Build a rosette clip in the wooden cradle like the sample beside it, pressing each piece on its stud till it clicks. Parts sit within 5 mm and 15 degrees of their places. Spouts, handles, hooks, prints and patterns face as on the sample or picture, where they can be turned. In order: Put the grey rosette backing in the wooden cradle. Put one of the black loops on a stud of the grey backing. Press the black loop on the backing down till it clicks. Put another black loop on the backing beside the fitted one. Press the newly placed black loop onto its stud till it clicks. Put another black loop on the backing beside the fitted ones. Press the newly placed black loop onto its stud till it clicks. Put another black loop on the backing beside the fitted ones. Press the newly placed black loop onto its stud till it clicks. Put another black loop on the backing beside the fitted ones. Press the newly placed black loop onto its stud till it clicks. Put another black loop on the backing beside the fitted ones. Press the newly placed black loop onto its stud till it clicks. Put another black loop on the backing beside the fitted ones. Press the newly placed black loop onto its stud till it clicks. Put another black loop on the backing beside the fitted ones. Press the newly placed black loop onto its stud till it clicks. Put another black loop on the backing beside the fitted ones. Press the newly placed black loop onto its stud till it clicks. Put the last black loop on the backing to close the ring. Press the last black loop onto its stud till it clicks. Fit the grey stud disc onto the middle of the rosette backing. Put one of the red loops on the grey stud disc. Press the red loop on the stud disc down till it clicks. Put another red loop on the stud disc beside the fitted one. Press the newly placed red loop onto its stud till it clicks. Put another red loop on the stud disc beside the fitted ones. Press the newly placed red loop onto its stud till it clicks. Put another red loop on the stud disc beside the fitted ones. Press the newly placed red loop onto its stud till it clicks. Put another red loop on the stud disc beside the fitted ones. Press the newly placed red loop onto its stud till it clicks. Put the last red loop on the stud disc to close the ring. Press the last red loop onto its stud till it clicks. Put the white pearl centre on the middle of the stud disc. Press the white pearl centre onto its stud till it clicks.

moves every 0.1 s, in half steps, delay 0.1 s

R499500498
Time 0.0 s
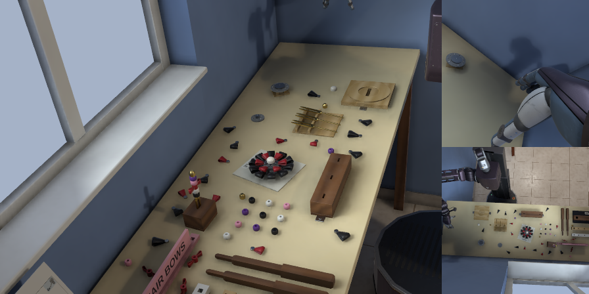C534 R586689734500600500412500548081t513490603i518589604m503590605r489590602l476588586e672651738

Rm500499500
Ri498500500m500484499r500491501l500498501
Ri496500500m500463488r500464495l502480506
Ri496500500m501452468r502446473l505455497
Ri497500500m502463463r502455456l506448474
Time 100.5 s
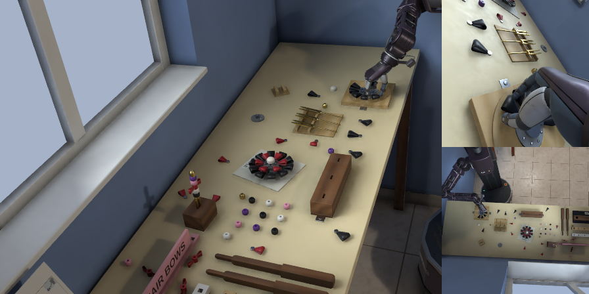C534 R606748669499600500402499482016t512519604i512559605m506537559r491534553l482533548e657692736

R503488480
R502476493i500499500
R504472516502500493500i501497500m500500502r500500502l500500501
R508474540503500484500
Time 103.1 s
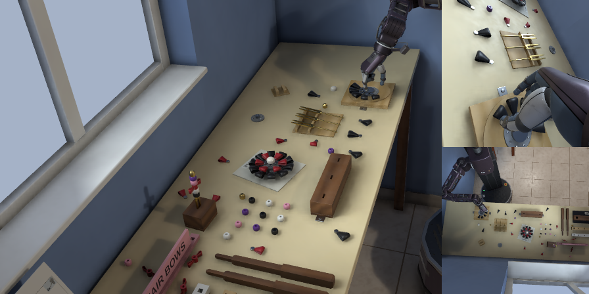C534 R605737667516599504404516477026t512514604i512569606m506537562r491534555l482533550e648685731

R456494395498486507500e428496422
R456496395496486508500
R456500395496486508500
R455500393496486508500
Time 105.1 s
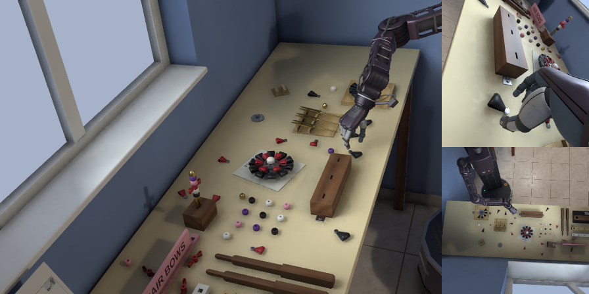C534 R574746599500600500416500446023t512515604i513564605m506537562r491534555l482533550e621694673

R504530483t500504500i500496500
R500524496t500504500i500496500
R502516499t500504500i500496500
R502508499t500504500i500496500
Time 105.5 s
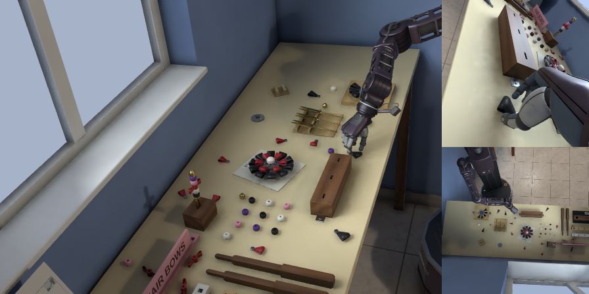C534 R575752596498600499416497446016t512519604i513559605m506537562r491534555l482533550e622698671

Rt500504500i500496500
Rt500504500i500496500
Rt500504500i500496500
Rt500504500i500496500
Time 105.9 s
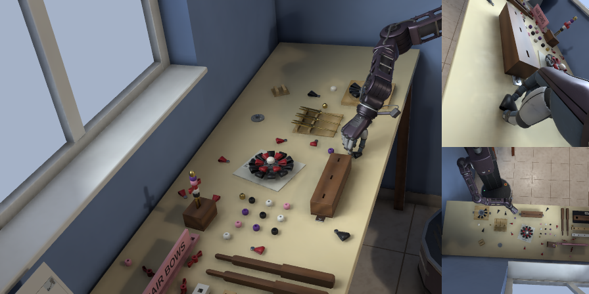C534 R575753596498600499416497446009t513524605i513554605m506537562r491534555l482533550e622698671

Rt500502499i500498499
Rm500500498r500500499l501500499
Rr500500498l501500498
Rt500504500i500497500m500500497
Rt500504500r500500498
hold
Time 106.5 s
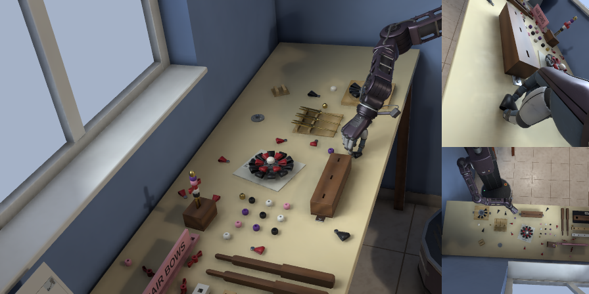C534 R575753596498600499416497446008t512525604i513554605m506537560r491534554l482533548e622698671

hold
hold
R502482499
R505462502
R510440515500498500500
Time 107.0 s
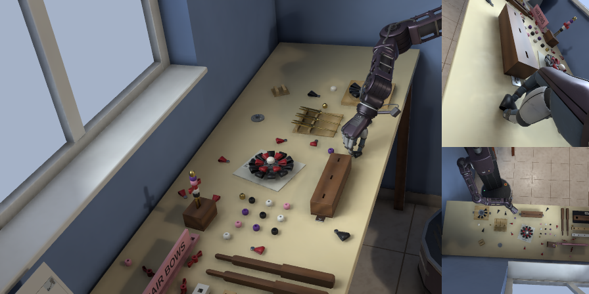C534 R575751596498600499416497446008t512525605i513554606m506537559r491534553l482533548e622698671

R520430535500494500500e494458552
R532438563500492500500e501460581
R543454586502492499500e510468601
R551470601501492497500e521478612
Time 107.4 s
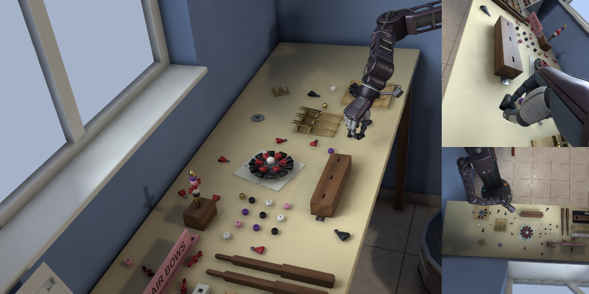C534 R579739604497600498418497443008t512525605i513554606m506537559r491534553l482533548e621691680

R552480604501492497500e530480615
R553488606501492497500
R555492606501492497500
R555494606501492497500
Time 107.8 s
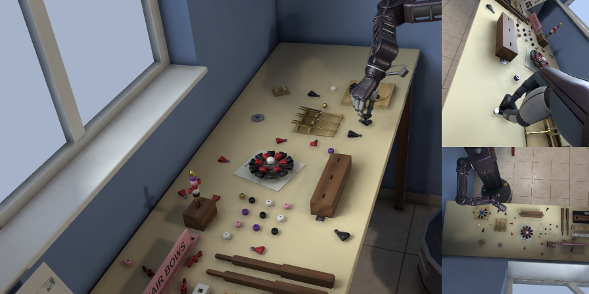C534 R587736622498600499421498439008t512525605i513554606m506537559r491534553l482533548e626687701

R555498606501492497500
R552502604502492499500
R553504606502492499500
R554506604501492497500e593486587
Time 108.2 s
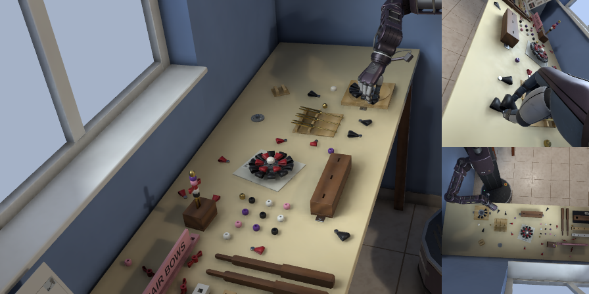C534 R598735645498600499424498435008t512525605i513554606m506537559r491534553l482533548e639686721

R554510604501492497500e599480580
R551516601501492497500
R549526597502492499500
R539536575502494499500
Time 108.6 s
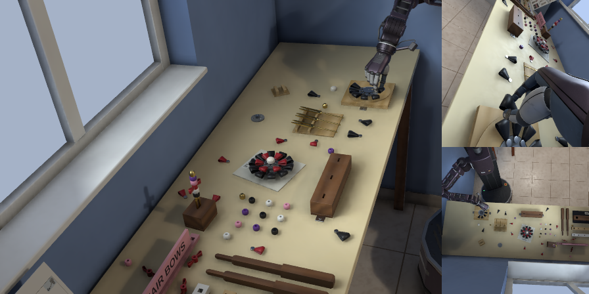C534 R608738665499600499428499431008t512525605i513554606m506537559r491534553l482533548e657684737

R525542550502496499500
R510530522
R503514507
hold
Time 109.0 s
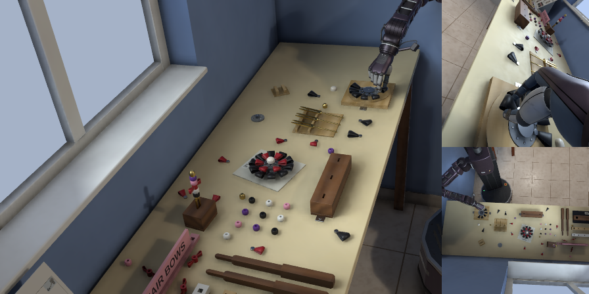C534 R613744675500600500430500429008t512525605i513554606m506537559r491534553l482533548e669684742

hold
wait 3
R499498496
hold
hold
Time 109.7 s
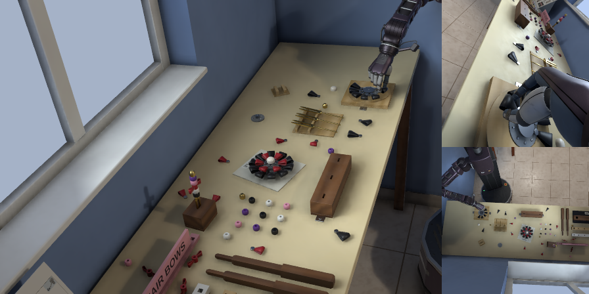C534 R613744674500600500430500429008t512525605i513554606m506537559r491534553l482533548e669684742

hold
R499508498
R499516498
R499518498
R499512498
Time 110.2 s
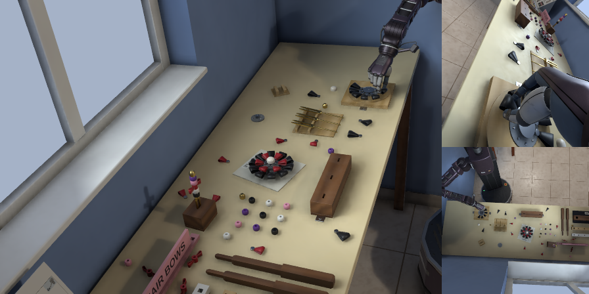C534 R613746674500600500430500429008t512525605i513554606m506537559r491534553l482533548e668685742

R499508498
R501506497
hold
hold
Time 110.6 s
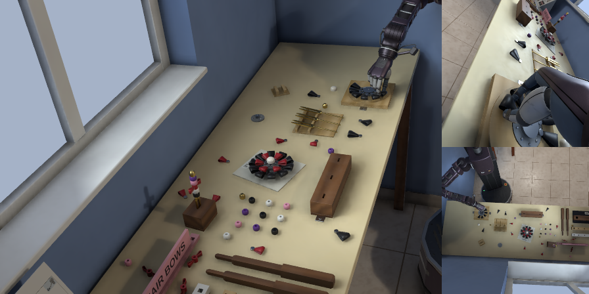C534 R612748674500600500430500429008t512525605i513554606m506537559r491534553l482533548e668686742

hold
Rt500501500i500498500
Rt500501500i500499500
Rt500498500i500502500
Rt500496500i500505500
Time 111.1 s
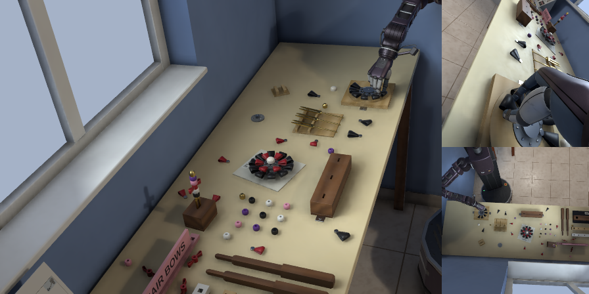C534 R613748674500600500430500429008t512524605i513554606m506537559r491534553l482533548e668686742

Rt500493500i500508500m500500501r500500501
Ri500509500m500500502r500500502l500500501
Rt501497500i500509500
Ri499509500l500500501
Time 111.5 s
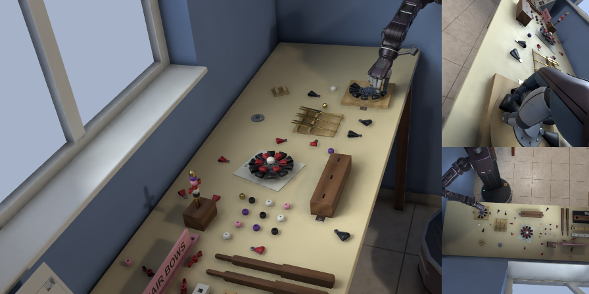C534 R613748675500600500430500429015t512519605i513555605m506537560r491534554l482533548e668686742

Rt500500499i499509500m500500501r500500501l500500501
Ri499510500l500500501
R502498493i499511501
R506498487m500500501
R513498482i499511501
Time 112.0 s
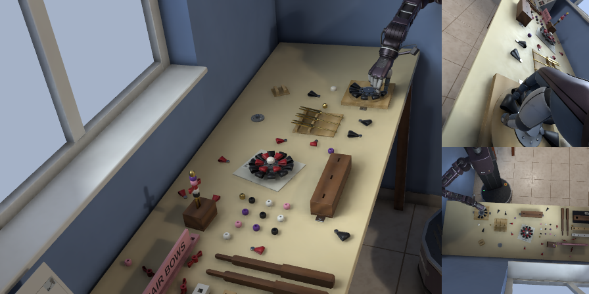C534 R613747674500600500430500429017t513518604i513558604m506537562r492534555l482533550e668686742

R518496478i499511501
R513490482
R504476492
R492472514503500497500i501495500
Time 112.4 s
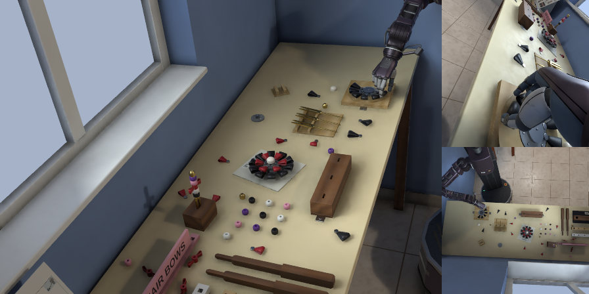C534 R616746671500600500430500429022t513518604i512568605m506537562r492534555l482533550e668686742

R482476539511500489500i501492500
R478488549517500483500
R480498544520500480500i500496500
R486510531517500483500
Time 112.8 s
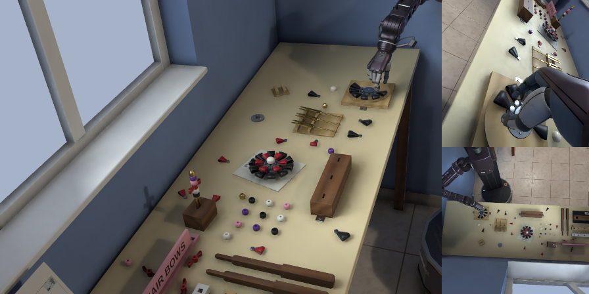C534 R613742679507599507430510429019t512518604i513561605m506537562r492534555l482533550e668683742

R495518515
R499526503
R501528497
R499528496
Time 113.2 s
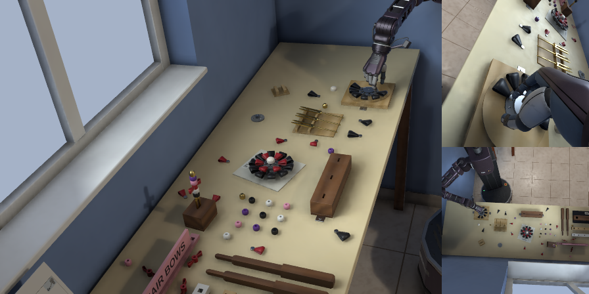C534 R612746682513598513431518430018t512518604i513560605m506537562r492534555l482533550e665683741

R501532497
R503532501i500504501e492504495
R505530502
Ri499509503
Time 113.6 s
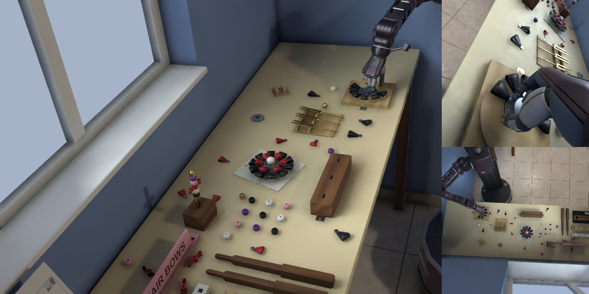C534 R610747681511599512431516430015t512518604i513554603m506537562r492534555l482533550e664684741

Ri499511504
Ri499513504
R508522505t500497501i500519504
R509498507i500521503
R507472502t500497500i500522503
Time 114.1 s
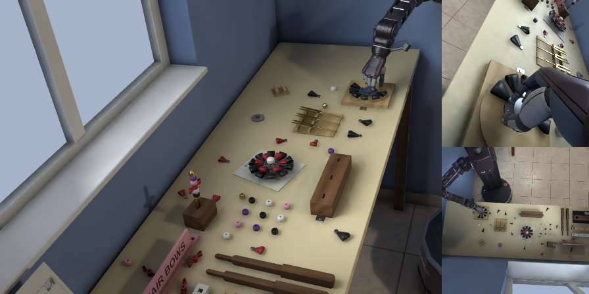C534 R610747681510599512430516430015t512518604i513553603m506537562r492534555l482533550e664683741

R493456475499502498500i500521501
R473450444497504503500i500503500
R460466417494506507500i499492499
R451482403493506509500i499489499
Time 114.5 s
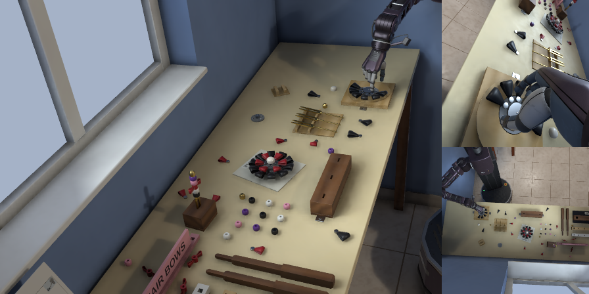C534 R609740677512599511430516431029t512515604i513576606m506537562r492534555l482533550e662681740

R448496396491506510500i500492499
R448502396491506510500e421512438
R450512395491506510500
R453520402492506512500
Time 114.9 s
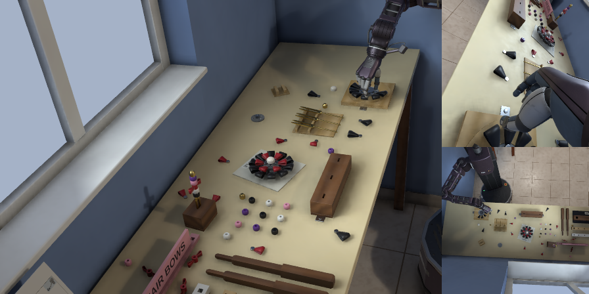C534 R599739658507600505426509433024t512514604i513565605m506537562r492534555l482533550e646683729

R465536423493506509500
R477544451495504508500
R492532478496502506500
hold
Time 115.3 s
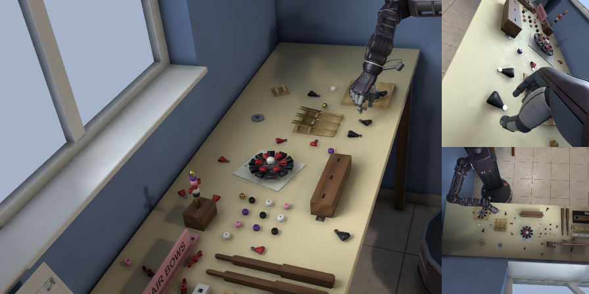C534 R591744643501600501424502435024t512514604i513564605m506537562r492534555l482533550e637689718

hold
R502500499
hold
hold
hold
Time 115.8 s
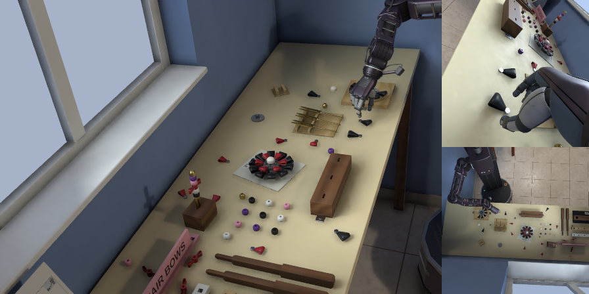C534 R591746642500600500423500436024t512514604i513564605m506537562r492534555l482533550e637691718

R502500499
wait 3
R503512486499500503500t500504500i500496500
R507524474497500503500
R506532476i500496500
R502528489t500503500i500496500
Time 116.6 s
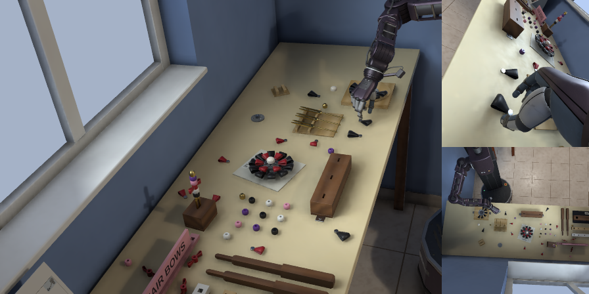C534 R592749640499600499424498436020t512517604i513562605m506537562r492534555l482533550e636693717

R501520497t500503500i500496500
R501512497t500504500i500496500
Ri500496500
Rt500504500i500496500
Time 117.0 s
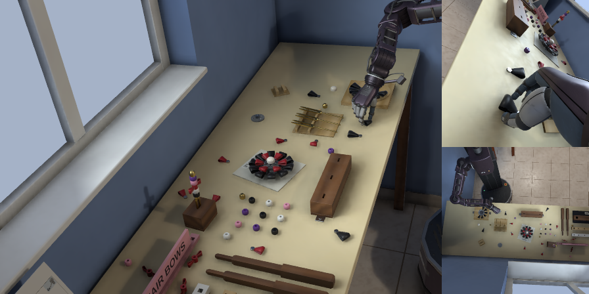C534 R592753639498600498423498436014t513520604i513557605m506537562r492534555l482533550e636696716

Rt500504500i500496500
R502498499t500504500i500496500
Rt500504500i500496500
Rt500502499i500497499
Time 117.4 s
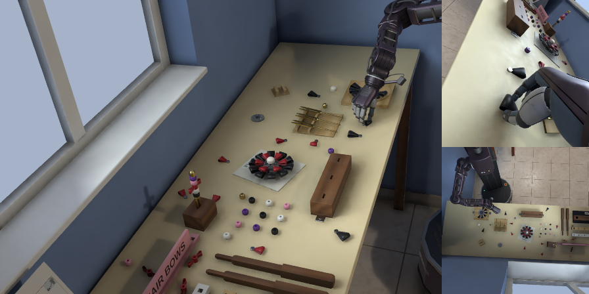C534 R592753639498600498423498436009t513524604i513554605m506537562r492534555l482533550e636696716

Rm500500498r500500499l500500499
R501490497r500500498
R501474497m500500497l501501498
R507452506501492502500t500503500r500501498
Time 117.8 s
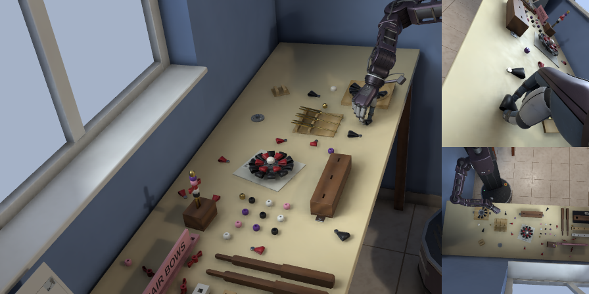C534 R592752639498600498423498436009t513524604i513553605m506537561r492534554l482533549e636696716

R514438520500482500500e511448530
R526438541500470500500
R539450564502464499500
R550468582502462499500
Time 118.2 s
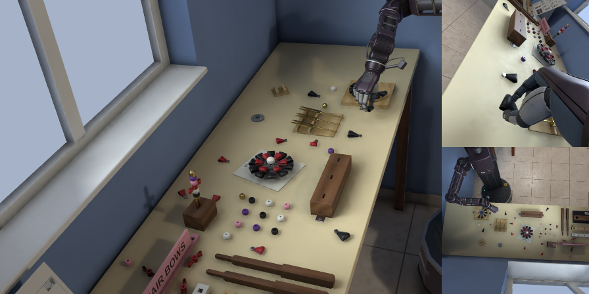C534 R595741644498600498433497426009t512524604i513553605m506537559r492535553l482534548e638688721

R553480591501462497500
R555492595501460497500
R554498593501460497500
R556506592502460499500
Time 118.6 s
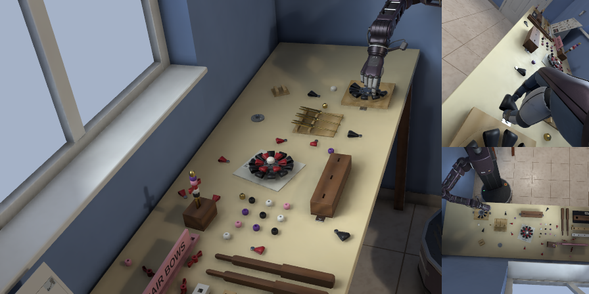C534 R605738662499600499454498411009t512524605i513553605m506537559r492535553l482534548e652682734

R555514590502460499500
R547524579502464499500
R534534558501470497500
R520532531502480499500
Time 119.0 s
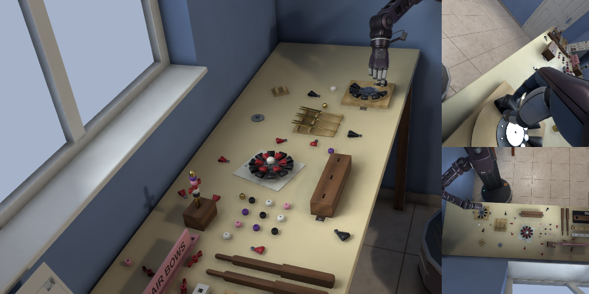C534 R615741679499600499477499403009t512524605i513553605m506537559r492535553l482534548e667682742

R507520512502490499500
hold
hold
hold
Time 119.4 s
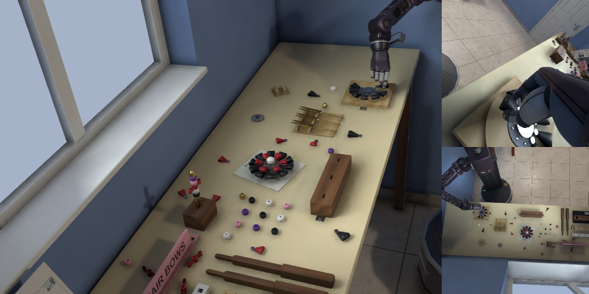C534 R616744681500600499484499401009t512524605i513553605m506537559r492535553l482534548e669684743

R502508499500498500500
R503514501
R503518501
R502512499
R501508497
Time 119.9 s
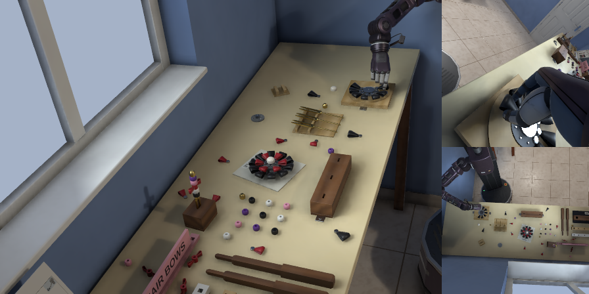C534 R616747682500600499485499401009t512524605i513553605m506537559r492535553l482534548e669685742

R501504497
hold
hold
hold
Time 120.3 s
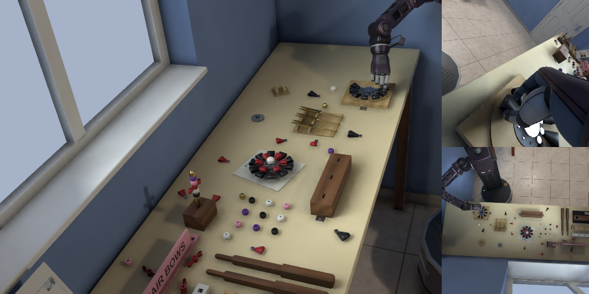C534 R616748682500600499484499401009t512524605i513553605m506537559r492535553l482534548e669685742

Rt500501500i500499500
Rt501500500i500499500
Rt500498500i500502500
Rt500496500i500504500
Rt500495500i500505500
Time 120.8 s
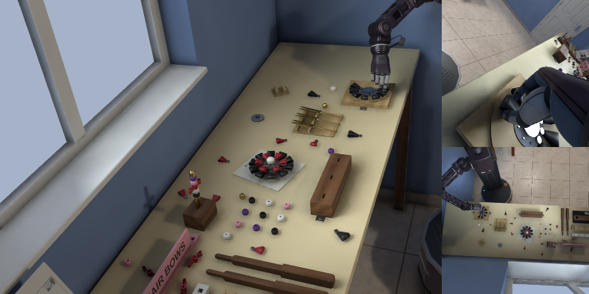C534 R616748682500600499484499401010t513523605i513553605m506537559r492535553l482534548e669685742

Ri500505500m500500501r500500501
Rl500500501
Ri500504500
hold
